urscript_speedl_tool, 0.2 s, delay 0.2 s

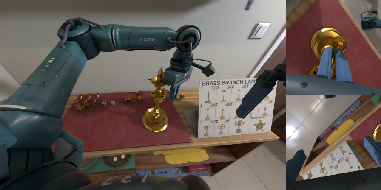R 260 145 110, 0 100 0, -90 0 44, 110. L 125 244 308, 1 100 -2, -75 0 -67, 9. Base. Head 26 37. Camera 488, 0 60 80, 100 0 0

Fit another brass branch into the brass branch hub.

speedl(in_tool([0.000, 0.000, 0.000, 0.00, 0.00, 0.00]), a=5) # right
rq_move(0) # right
speedl(in_tool([0.001, 0.005, 0.021, 0.00, 0.00, 0.00]), a=5) # left
rq_move(255) # left
set_base([0.000, 0.000, 0.00])
set_head([0.00, 0.00])
